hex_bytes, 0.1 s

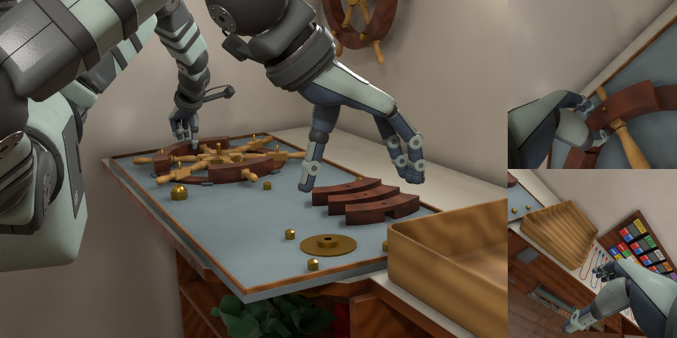R 85 197 659, 0 100 1, 98 0 20, 81, tips 13 -10 103, 18 89 104, 3 90 105, -11 90 102. L -179 397 1673, 4 100 3, 53 1 -85, 28, tips 13 -18 104, 20 -59 106, 6 -60 105, -8 -36 46. Base. Camera 438, -2 27 96, 100 7 0

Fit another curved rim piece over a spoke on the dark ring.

8008008008008008000008008008008008008008008008008008008007FC7FE806800800800D4B7FA8788258087C680F8037C7814800800800800800800
